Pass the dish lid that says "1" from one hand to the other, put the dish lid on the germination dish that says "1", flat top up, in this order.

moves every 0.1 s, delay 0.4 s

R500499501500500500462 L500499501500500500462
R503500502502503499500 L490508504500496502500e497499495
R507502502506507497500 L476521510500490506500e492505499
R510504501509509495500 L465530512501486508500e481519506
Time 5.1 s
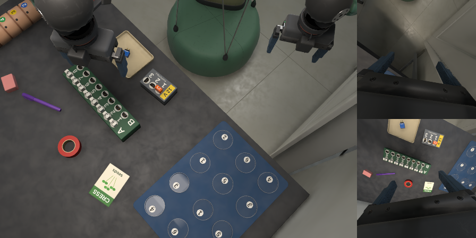C572 R454658333500600500597500476110e382613438 L575686359500600500597500477110e680659423

R511505501509510494500 L461532511502484507500e469531510
R511505501509510494500 L457530507503483506500e460534508
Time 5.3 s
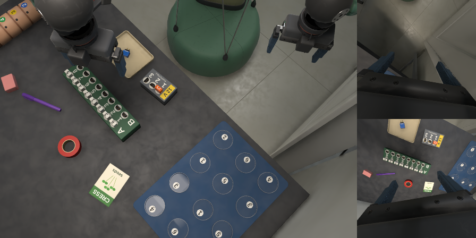C572 R454658333500600500597500476093e382613438 L574686359500600500597500477110e680659423

R510504501509510495500 L455526503503482504500e455532504
R510503500509510495500 L454521498504482502500
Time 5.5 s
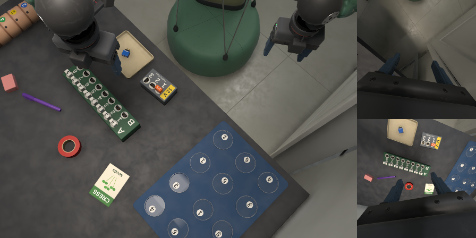C572 R456659334503600506595499470072e384614437 L568692361495600500599505486073e679659423

R511504499510510495500 L454517493504482501500
R511503498509510495500 L455512486504482501500
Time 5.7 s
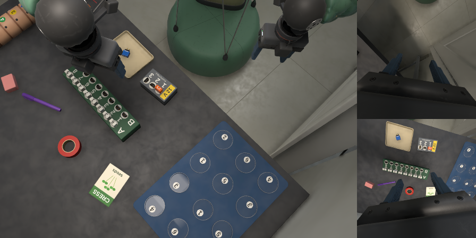C572 R458660334508599512593497463072e386615435 L560699362490599501599510498072e674665425

R512502498509510495500 L456507481505481501500
R511502498509510494500 L458502475505481501500
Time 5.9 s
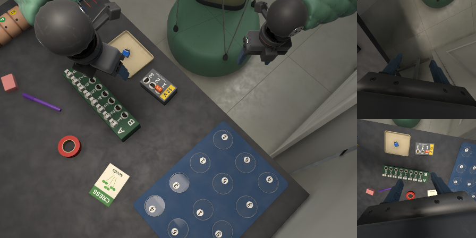C572 R460661334512598518590497456072e388617433 L550705362487599503599512511072e665672426

R511502497509510494500e514503487 L461498470505482500500
R511502496509510495500e511495486 L464495465504482501500
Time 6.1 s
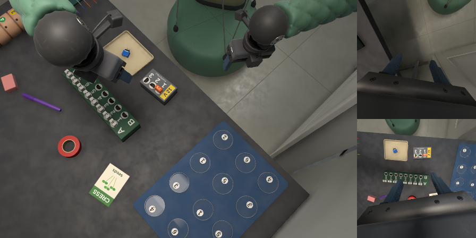C572 R462662333516596523587497451072e391619431 L543708361487599504597512521072e654677426

R511500495509510495500e511494485 L467493462504481501500
R512500495509510495500e514501487 L473492460504481501500
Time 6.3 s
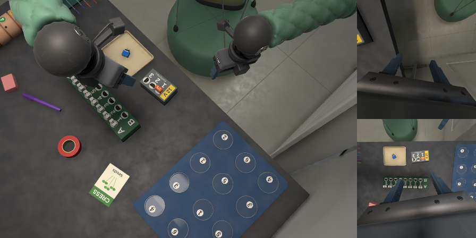C572 R464663333522594528583497444072e393621429 L533710357485599506593512535072e643681424

R511500495509510495500 L477490457504482501500
R511499495509510495500 L482490455504482502500
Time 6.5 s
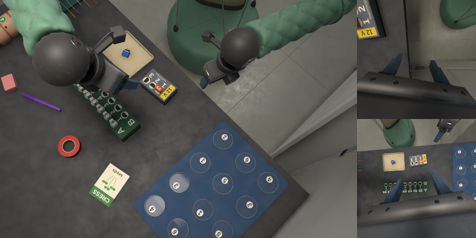C572 R467664332529590533577498437072e395622428 L523710348484598508586510551072e632683421

R510499495509510495500 L486492453503482502500
R510498495509510494500 L491494451503482502500e468483474
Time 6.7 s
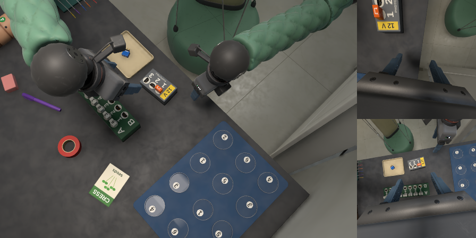C572 R468664330534587536574499433072e396620426 L518709342483598509580509560072e622682417

R509498495509510494500 L496496450503482502500e472481473
R508498496509510495500 L502500450503482502500e476480475
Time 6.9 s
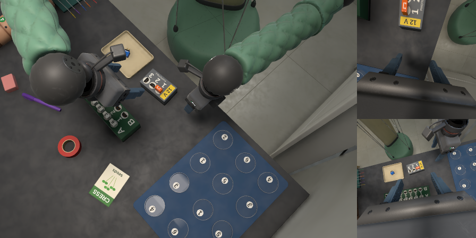C572 R471665329540583539569502427072e398621425 L512707333481598510571507570072e613681413

R508497496510511495500 L506504450502482502500
R508497496510511495500 L511508455502482502500
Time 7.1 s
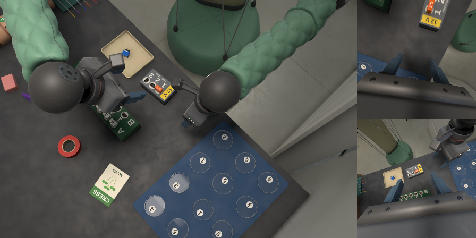C572 R473665328547578542562505422072e400623424 L508706320478597510559505581072e606678408

R507497496509510495500 L514510464502482502500
R506497497506507496500 L512507475502486502500
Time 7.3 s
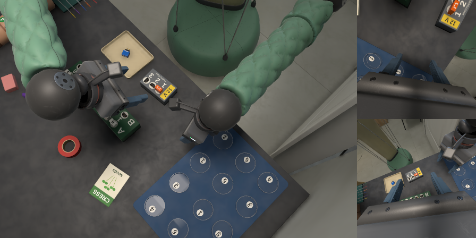C572 R474665327552574543558507419072e402625423 L507706312476596510550503586072e600675404

R503498500503503498500 L507503490500493501500
hold
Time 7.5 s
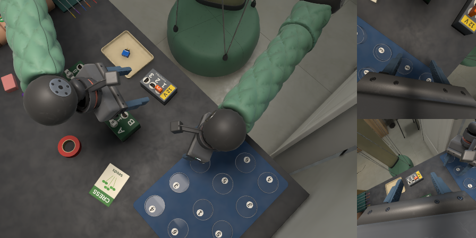C572 R476665325559567544550512414072e404626423 L508707299472596509536501593072e596671399

L502498501
hold
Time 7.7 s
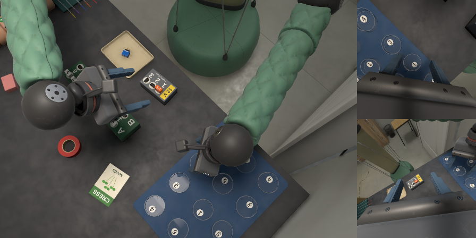C572 R477664324565562544544516412072e405628423 L511710292470595508523499597072e594669397

hold
L502499500
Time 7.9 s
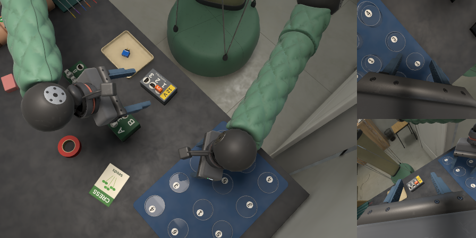C572 R477664324566561544543517412072e405629423 L512710291469595507520499598072e593669396

R503498501 L503498500
L503497501
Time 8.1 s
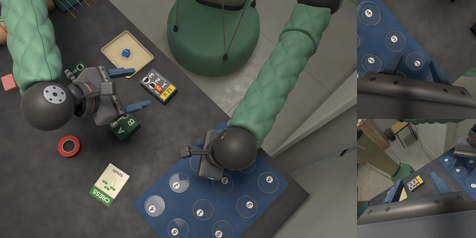C572 R477664324566561544543517412072e405629423 L512710291469595506520500598072e594669397

hold
hold
R501498501 L501501501
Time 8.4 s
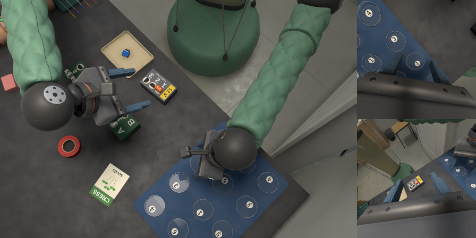C572 R477664324566561544543517412072e406629423 L512710291469595506520500598072e594669397

L502511501
L502521501
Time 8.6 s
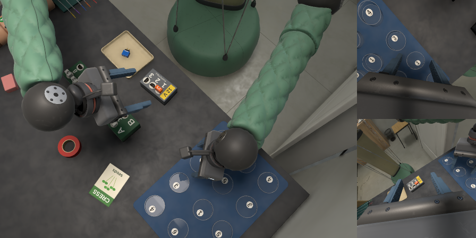C572 R478664324566561544543517412072e406629423 L512710291469595506520500598072e594669397

L502522501
L502517501500500501500
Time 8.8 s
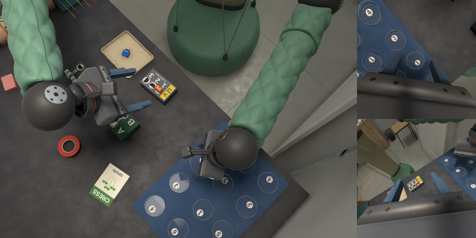C572 R478664324566561544543517412072e406629423 L512710291469595506520500598072e594669397

hold
L502502501
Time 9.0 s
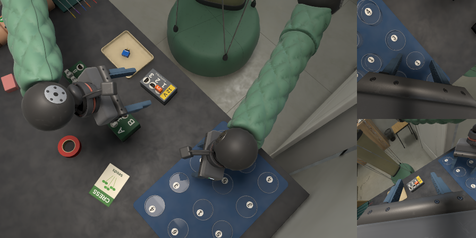C572 R478664324566561544543517412072e406629423 L512712291469595506520500598072e594669397

hold
L501499501500500500483
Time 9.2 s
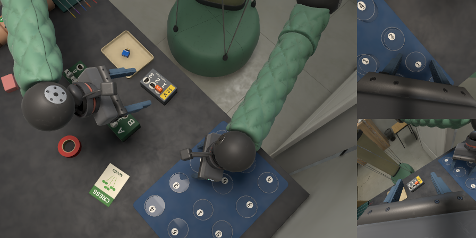C572 R478664324566561544543517412072e406629423 L512717291469595507520500598072e593670398

L501498501
hold
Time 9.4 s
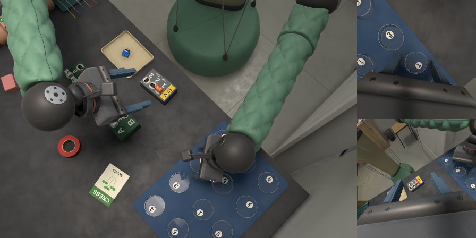C572 R478664324566561544543517412072e406629423 L513719291469595507520500598072e593670398

hold
hold
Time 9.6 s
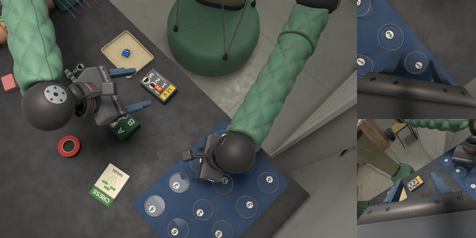C572 R478664324566561544543517412072e406629423 L513720291469595507520500598072e593670398

hold
hold
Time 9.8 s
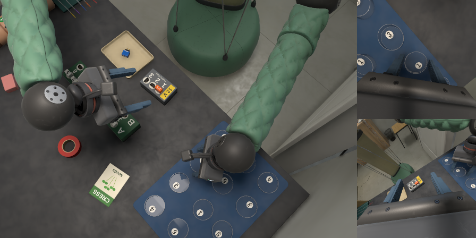C572 R478664324566561544543517412072e406629423 L513719291469595507520500598062e593670398

hold
L501498502
hold
L501498501
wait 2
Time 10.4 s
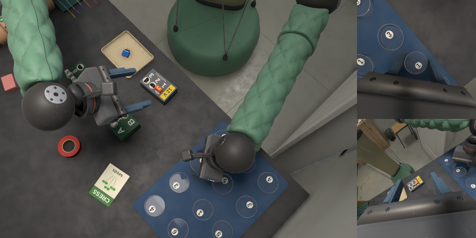C572 R478664324566561544543517412072e406629423 L513719291469595507520500598058e593670398

R505498497504505498500 L499493501498500508500
R508497493508509496500 L497488502496500515500
R510497491509510495500 L497485502495500519500
R510496491509510495500 L496483502496500519500e503508510
